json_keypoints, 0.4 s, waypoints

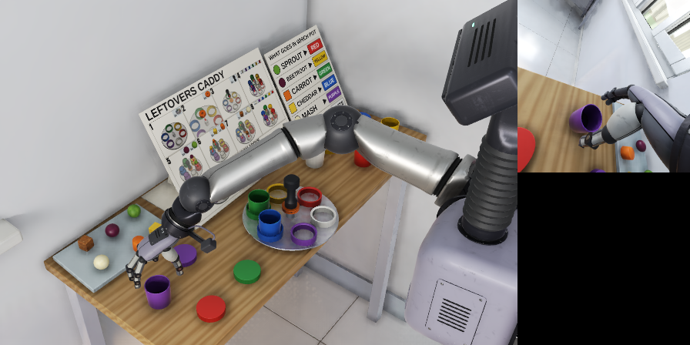R 589 132 77, 0 0 -100, 65 76 0, 73, tips 12 -3 104, 20 82 106, 5 82 105, -8 34 56. Base. Camera -5 694 950, 42 -67 -61, -85 -53 0
{"arm": {"points": [589.6, 132.1, 196.5, 559.2, 96.5, 76.7, 619.3, 166.9, 76.3], "thumb": [12.4, -3.2, 104.5], "index": [19.9, 81.8, 105.7], "middle": [4.8, 82.1, 105.2], "ring": [-8.4, 34.1, 55.5]}, "base": [0.0, 0.0, 0.000]}

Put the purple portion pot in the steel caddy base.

{"arm": {"points": [589.1, 130.6, 194.0, 559.1, 95.2, 74.0, 619.6, 165.8, 74.0], "thumb": [12.3, -3.2, 104.4], "index": [19.9, 82.1, 105.8], "middle": [4.8, 82.2, 105.2], "ring": [-8.4, 34.1, 55.6]}, "base": [0.0, 0.0, 0.001]}
